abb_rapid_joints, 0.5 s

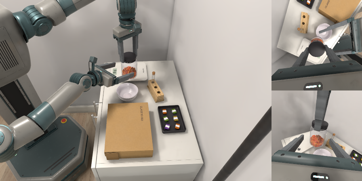R joints 71 -8 -89 93 -125 25 17, 427 435 150, -5 94 -34, 100 5 0, 116. L joints -20 103 27 121 104 -90 -152, 428 483 205, 0 1 -100, -15 -99 -1, 70. Torso joints 648. Camera 988 -70 765, -48 51 -71, 74 68 0
T_ROB_R: MoveAbsJ [70.7,-8.1,-89.1,93.0,-124.9,25.4,17.0], vmax, fine, tool0;
T_ROB_R: g_MoveTo 116.4;
T_ROB_L: MoveAbsJ [-19.6,103.2,27.4,121.4,103.9,-89.8,-151.9], vmax, fine, tool0;
T_ROB_L: g_MoveTo 70.3;
Set_torso [648.1];

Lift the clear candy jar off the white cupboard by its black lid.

T_ROB_R: MoveAbsJ [70.7,-15.1,-90.6,83.7,-123.4,22.8,15.0], vmax, fine, tool0;
T_ROB_R: g_MoveTo 113.4;
T_ROB_L: MoveAbsJ [-19.9,103.5,27.9,122.5,104.5,-89.3,-157.7], vmax, fine, tool0;
T_ROB_L: g_MoveTo 60.4;
